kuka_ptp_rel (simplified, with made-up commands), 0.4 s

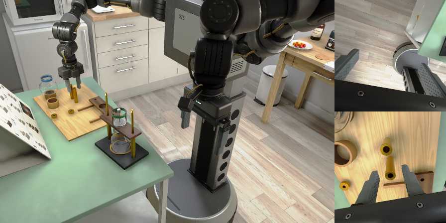R joints 100 54 -128 99 -60 1 -145, 480 -441 94, -1 0 -100, -99 -15 1, 42. L joints -31 136 32 105 -70 34 137, 473 430 379, 0 0 -100, 0 -100 0, 110. Torso joints 767. Base. Camera 881 794 820, -52 -64 -57, -79 61 5

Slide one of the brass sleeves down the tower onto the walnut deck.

R: PTP_REL {A1 -1.70, A2 -0.14, A3 0.00, A4 -1.05, A5 1.58, A6 -0.46, A7 -0.71}
R: GRIP(2.2)
